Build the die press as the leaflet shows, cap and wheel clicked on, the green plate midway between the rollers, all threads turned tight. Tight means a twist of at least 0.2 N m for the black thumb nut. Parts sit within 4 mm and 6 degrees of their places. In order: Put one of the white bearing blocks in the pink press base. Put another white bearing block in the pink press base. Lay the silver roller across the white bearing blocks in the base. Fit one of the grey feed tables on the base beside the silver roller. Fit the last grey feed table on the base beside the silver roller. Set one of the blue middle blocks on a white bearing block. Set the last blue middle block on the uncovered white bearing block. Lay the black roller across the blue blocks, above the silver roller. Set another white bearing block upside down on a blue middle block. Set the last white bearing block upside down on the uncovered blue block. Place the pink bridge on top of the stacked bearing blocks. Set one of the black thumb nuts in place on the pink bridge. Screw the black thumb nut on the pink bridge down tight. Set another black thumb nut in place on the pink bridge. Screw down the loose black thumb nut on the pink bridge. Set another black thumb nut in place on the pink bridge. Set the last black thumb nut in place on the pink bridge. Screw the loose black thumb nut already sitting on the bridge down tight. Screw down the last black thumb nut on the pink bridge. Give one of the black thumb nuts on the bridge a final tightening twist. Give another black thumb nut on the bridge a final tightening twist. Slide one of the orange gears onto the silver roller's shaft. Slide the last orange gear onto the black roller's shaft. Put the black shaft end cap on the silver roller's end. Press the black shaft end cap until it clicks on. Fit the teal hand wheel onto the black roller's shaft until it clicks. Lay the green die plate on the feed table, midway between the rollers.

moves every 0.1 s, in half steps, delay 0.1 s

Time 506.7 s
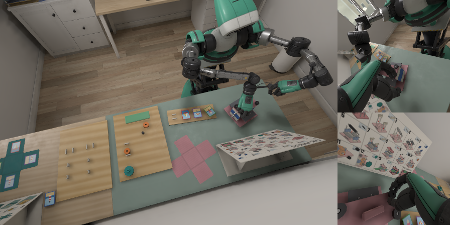C564 R607723354500600500474500403017t516530624i524562625m507564624r490542557l478542552e526672398 L653704376500600500597500474034t515478624i523429626m507429625r490460566l478461559e691682442

R496498498500612500500t500514496m499495499e608496507
R496500498500612503500e609484523
R497496500500588503500t500507498i499498499m500498499
R497496500498546501500t501500500i500501500m500501500
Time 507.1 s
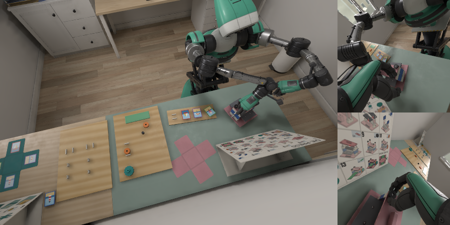C564 R607723354500600500412500453017t514530624i524561625m506564625r490543556l478541551e549671400 L653704376500600500597500474034t515478624i523429626m507429625r490460566l478461559e691682442

R496498501499516498500t501499500i500501500m500501499
Rt501499500i500502500m500502500
Rt501499500i500503500m500503500
Rt500499499i500503500m500503500
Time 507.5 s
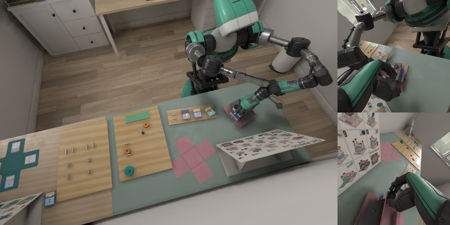C564 R606723354500600500406500465022t515527625i524562625m506565624r490543556l478541551e554672401 L652704376500600500597500474034t515478624i523429626m507429625r490460566l478461559e691682442

Rm500501500
R500500500
Ri500501500
Rt500499500i500502500r500500503l501498502
hold
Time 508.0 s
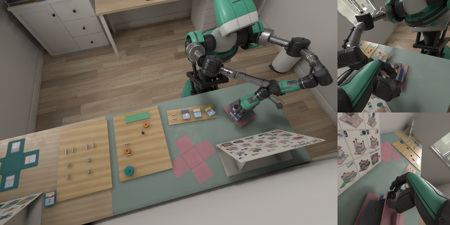C564 R606723354500600500407500464026t515526624i524566625m506567625r490543556l478541551e554672401 L652704376500600500597500474034t515478624i523429626m507429625r490460566l478461559e691682442

R500500500500474500500i500502501m500501501r500499504l501499505e483484500
R501500502501430502500r499500503l500499504
R500500503501400502500r500498505
R498500501502390499500l500500502e399482495
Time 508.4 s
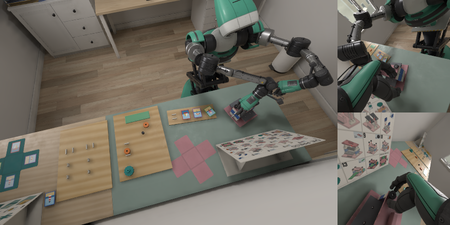C564 R607723354500600500424500435028t515525624i524568625m506568625r490542561l479539556e549669401 L653704376500600500597500474034t515478624i523429626m507429625r490460566l478461559e691682442

R500498500502388499500r500498503
R498500501502388499500r500500502l501500502e392504503
R500502503502388499500r500500502
R500498500502388499500l500500502e406530505
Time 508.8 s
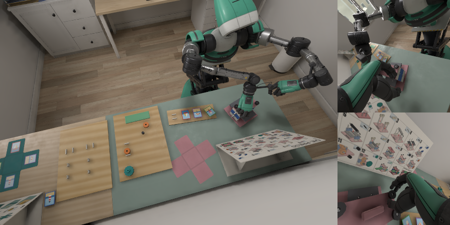C564 R607723354499600501497501400028t515525624i524568626m506568626r490540565l479539558e527667400 L652704376500600500597500474034t515478624i523429626m507429625r490460566l478461559e691682442

R500498500500392497500
R498498501500396497500l500500501
R498500501500398497500e460546497
R499500496502400499500
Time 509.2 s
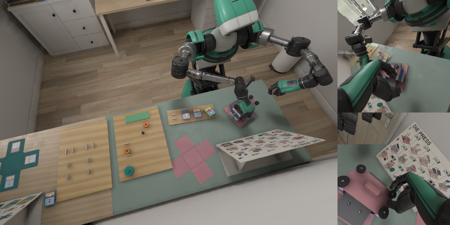C564 R607723354499600500569501428028t515525624i524568626m506568626r490540566l479539560e511675401 L652704376500600500597500474034t515478624i523429626m507429625r490460566l478461559e691682442

R502500496502402499500e509564481
R502500499502398499500e534578472
R497500500502392499500
R497502500502388499500
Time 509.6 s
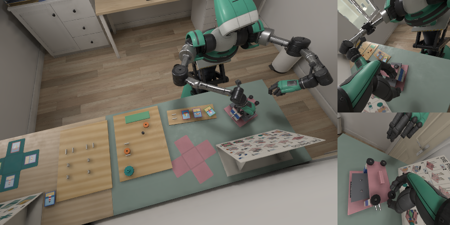C564 R606723354499600500600501495028t515525624i524568626m506568626r490540566l479539560e512687397 L652704376500600500597500474034t515478624i523429626m507429625r490460566l478461559e691681442

R500496500500388500500t500501501i500497500m501497500
R501498502500388500500t500503501i500495500m501495500
R501498502500396500500t500504501
R501498502500438503500t500503500i500499500m500499500
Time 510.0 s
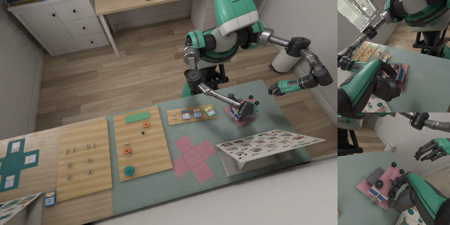C564 R606723354500600500578500563025t515526625i524566626m507566626r490540566l479539560e533692393 L652704376500600500597500474034t515478624i523429626m507429625r490460566l478461559e691682442

R500498503500488503500t501506498i499496499m499497499r500500499l500500499e517488503
R497500500498544501500t501511497i499494498m499495498r500500497l501500497
R497500500498586501500t501513496i499494498
R498500501500606500500t502513496i499493498m500495498r500500497e374506508
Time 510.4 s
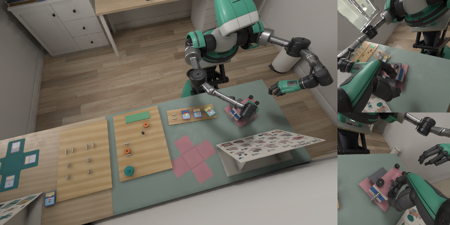C564 R606723354500600499575501566018t514530624i524563625m506562625r490540564l479539558e538691393 L653704376500600500597500474034t515478624i523429626m507429625r490460566l478461559e691682442

R498500501500612500500r500500497l501500497
R501500502499610498500t503513496i498491497m500493497
R501500502499608498500r500500497e425476523
R501500502499604498500r500500497l500500498
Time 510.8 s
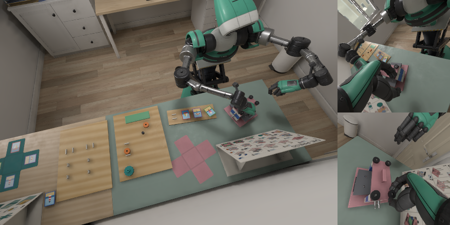C564 R606723354499600500600501492017t513530624i524563625m506562624r491540561l480539555e515691396 L652704376500600500597500474034t515478624i523429626m507429625r490460566l478461559e691681442

R501500502499602498500t504515496l500500498e475456516
R501500502499602498500t504516496i499491498r500501497
R501500502499604498500l500501499
R501500502498606501500t504515496r499501498l500501499e542456496
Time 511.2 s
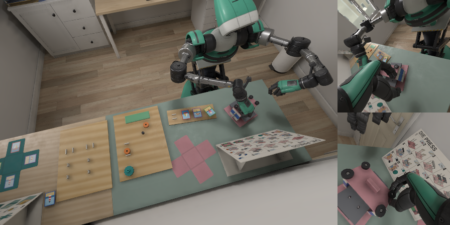C564 R606723354500600501567501426017t514530624i524563625m506561624r491540558l479539553e509682399 L652704376500600500597500474034t515478624i523429626m507429625r490460566l478461559e691681442

R503500500498610501500t504513496i499492497m500494498r499501499
R503500500498612501500t504511497i499493498m500496499l500501499
R502500499498612501500t504509498i499494499r500501499e597474493
R502500499498610501500i499495499m500497499r500501499l500501499
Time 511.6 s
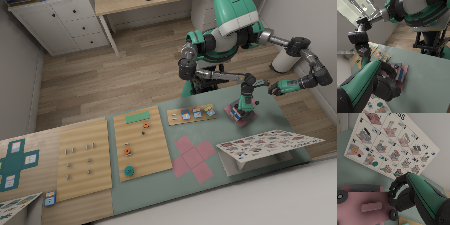C564 R606723354501600501493501400017t514530624i524563625m506562625r490541557l479541552e521675398 L652704376500600500597500474034t515478624i523429626m507429625r490460566l478461559e691682442

R503500500497610502500t504509498r500501499e610486503
R502500499498612501500t504507498i499496498m500498499r500501499e613486511
R502500499500612503500t504506499i499497499m500499500r500501500l500500501e610490521
R503498500498588501500t502503500i500499500e591490522
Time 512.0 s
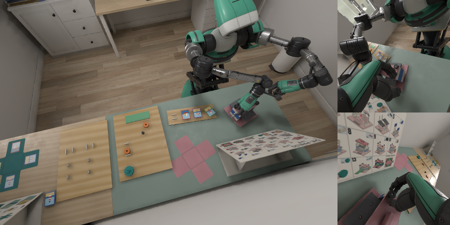C564 R606723354501600501423501437018t514529624i524562625m506561625r490542556l478541551e543671398 L652704376500600500597500474034t515478624i523429626m507429625r490460566l478461559e691682442

R503498500498548501500t500501500i500500501m500499500r500499500l501500500 L500502500
R500498497498518501500t500499500i500501500m500500499r500499500l500500499
R500498497t500498500m500501500
Rt501498500i500502500m500502500
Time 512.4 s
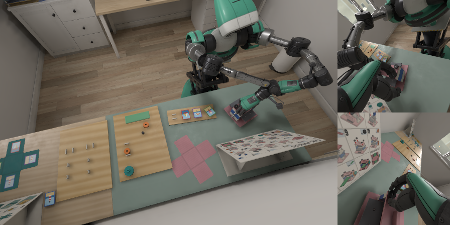C564 R607723354500600501407500464020t513528624i524564626m506563625r490542556l478541551e555671401 L652704376500600500597500474034t515478624i523429626m507429625r490460566l478461559e691682442

Rt501497500i500503500m500503500
Rt501497500i500503500m500504500
Rt500499500m500502500
Ri500502500m500502500r500500503l501498502
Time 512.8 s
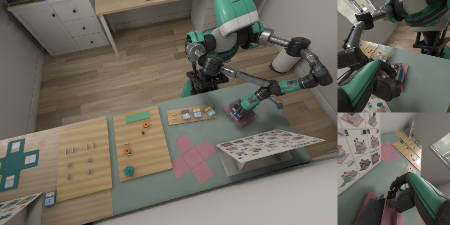C564 R607723354500600500407500464027t514525624i524567626m506567625r490542556l478541551e555671401 L652704376500600500597500474034t515478624i523429626m507429625r490460566l478461559e691682442

R500500500500474500500t501500500r500499503l501498505
R500500500500430500500t501500500r500499507l501499504
R498498501502400499500m500501500l500500506e409470495
R497498502502390499500
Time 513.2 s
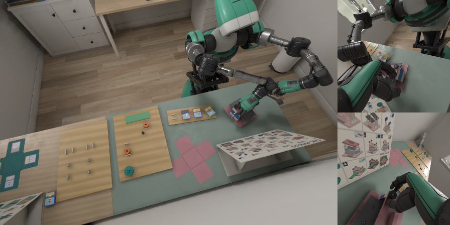C564 R607723354500600500424500435028t515525624i524568626m506568625r490541561l479539555e549669401 L653704376500600500597500474034t515478624i523429626m507429625r490460566l478461559e691682442

R497498502500388500500r500500502l500500504e396488500
R498500501500388500500r500500502
R500500500502388499500e398518503
R500500500502390499500r500500502
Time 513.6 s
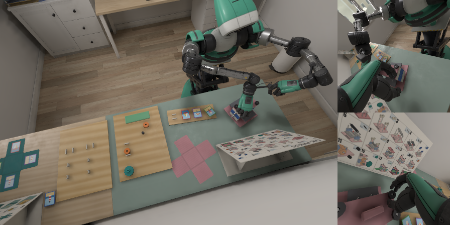C564 R607723354499600500497500400028t515525624i524568626m506568625r490541565l478539559e527666400 L652704376500600500597500474034t515478624i523429626m507429625r490460566l478461559e691682442

R500500500502392499500
R500500500500394497500e440542502
R499500498500398497500
R499498498502402499500
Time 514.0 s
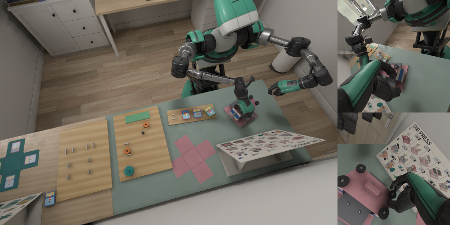C564 R607723354499600500570501428028t515525624i524568626m506568625r490541566l478539560e511674401 L652704376500600500597500474034t515478624i523429626m507429625r490460566l478461559e691682442

R500498500502402499500e505574479
R502498499502396499500e530584473
R499502498502392499500
R499502498502388499500
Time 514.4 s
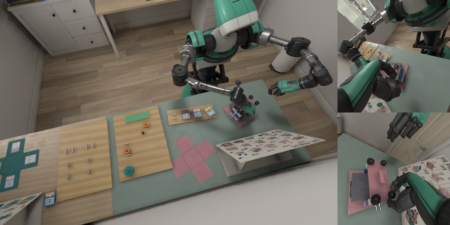C564 R606723354499600499600501495029t515525624i524568626m506568625r490541566l478539560e512688397 L652704376500600500597500474034t515478624i523429626m507429625r490460566l478461559e691682442

R500498500500388500500t500503500i500496500m500497500
R501498502500390500500t500505500i500494500m500495500e624492490
R501498502501396502500t500505500
R500498503500436503500t501508498i499495499m500497499r500500499l501500499
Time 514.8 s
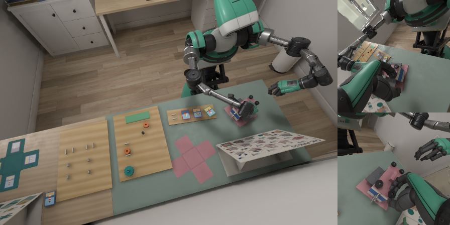C564 R606723354501600500572500570022t515528624i524565626m506565625r490541566l478539560e533692393 L652704376500600500597500474034t515478624i523429626m507429625r490460566l478461559e691682442

R500500503500488503500t501516495i498492497m500494497r500500497l501500497
R497500500498544501500
R499500498498588501500t501517495i499492498m500493498r500500497e386508497
R500500500500608500500t501518494i499490497m499492497r500500497l500500498
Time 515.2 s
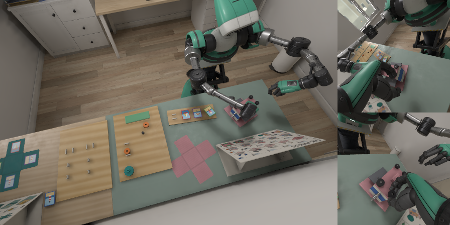C564 R606723354500600500575500566018t515530624i523563625m506564624r490540564l479540557e538691393 L652704376500600500597500474034t515478624i523429626m507429625r490460566l478461559e691682442

R501500502500610500500t502519494i498489497m499490497l500500498
R500502500500608500500t502517495i498490497m499491497r500500497l500500498e407482522
R502502499499606498500t502515496i499493498m500493498r500500497l501501498
R500502500499604498500t502513496i499494498m500495498l501501498
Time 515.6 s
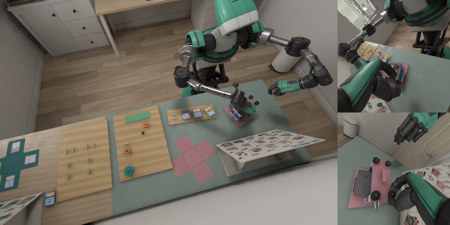C564 R606723354499600500600501492017t515530624i524562625m506563625r491540560l479540555e515690396 L652704376500600500597500474034t515478624i523429626m507429625r490460566l478461559e691682442

R500502500502602499500t501512497i499495498r500501497l500501498
R502502499502602499500t501510497m500496498l500500498e500452510
R502502499500604500500t502509498i499496499r499501498l500501498
R500502500500606500500t502511498i499495499r499501499l500501499
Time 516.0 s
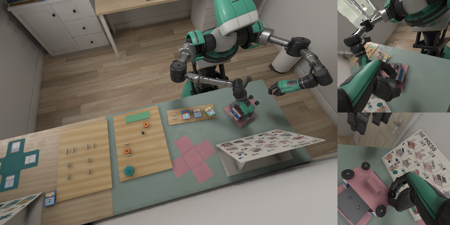C564 R607723354500600500567500426018t515530624i524562625m506563624r491541557l479541552e509682399 L652704376500600500597500474034t515478624i523429626m507429625r490460566l478461559e691682442

R500500500500608500500t502513496i499494498m500494498e567462493
R500500497500610503500t502514496i499493498r500502499
R500502497500612503500t502512496i499494498
R499500498498612501500t502512497m500495499e602484497
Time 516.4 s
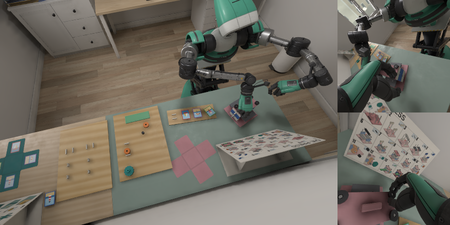C564 R607723354500600500493501400018t515530624i524562625m506563624r490543556l478542551e522674398 L652704376500600500597500474034t515478624i523429626m507429625r490460566l478461559e691682442

R500500500500612500500
R500500500500610500500e606502506
R500500500501610502500i499496499m499496498e608488522
R500498500501588502500t501506499i500498500m500498499e589488523
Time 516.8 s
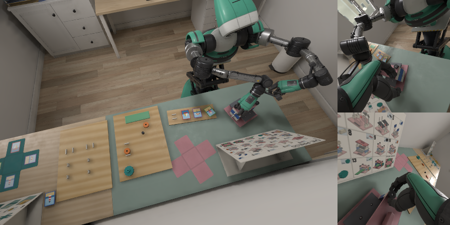C564 R607723354501600500423500436018t515529624i524561625m507563625r490543556l478542551e543672398 L652704376500600500597500474034t515478624i523429626m507429625r490460566l478461559e691682442

R501498502500548500500t501500500i500501500m500500501
R498500501502518499500t501499500m501500500
R500500500502504499500t501498500i500502500m500501500
Rt501498500i500502500m500502499
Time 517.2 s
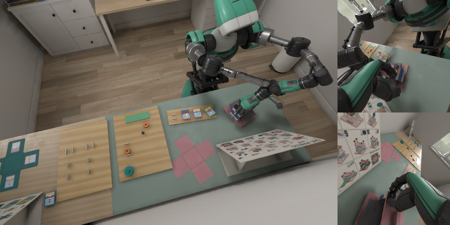C564 R606723354500600500407500465021t514527625i524562625m507564625r490543556l478542551e555671401 L652704376500600500597500474034t515478624i523429626m507429625r490460566l478461559e691682442

Rt501498500i500503500m500503500
Rt500498500i500503500
Rt500499500i500503500m500502500r500498503l500499501
Ri500503500m500502500r500497504l501498505
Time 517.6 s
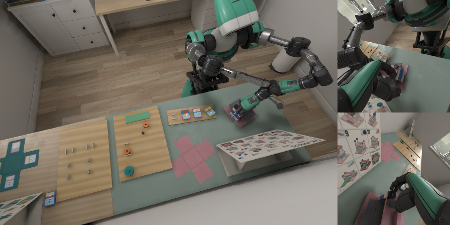C564 R607723354500600500407500464026t515525624i524566625m507567625r490543556l478542551e555671401 L652704376500600500597500474034t515478624i523429626m507429625r490460566l478461559e691682442

Rr500499505l500499504
Rr500499503l500499503
R498500501500476500500r500500502l500500502
R498500501500432500500r500500502
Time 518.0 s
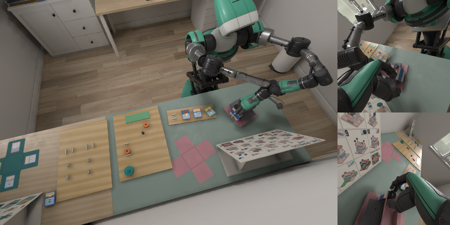C564 R607723354500600500407500464028t515525624i524568625m507568625r490541561l478540556e555671401 L652704376500600500597500474034t515478624i523429626m507429625r490460566l478461559e691682442

R498498501500400500500r500500502l500500502e408470496
R497498502502388499500r500500502
R498500501502388499500r500500502l500500502e396490500
R500500500500388500500r500500502
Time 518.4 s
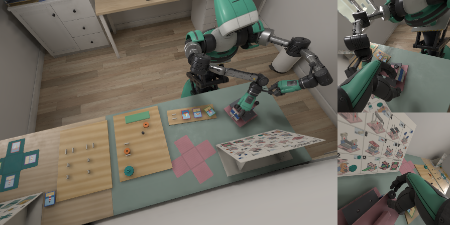C564 R607723354500600501456501410028t515525624i524568625m507568625r490541564l478540558e538667400 L652704376500600500597500474034t515478624i523429626m507429625r490460566l478461559e691682442

R501500502500388500500r500500502
R500500503502388499500l501499501e406530505
R498498501502392499500
R497498500500396497500
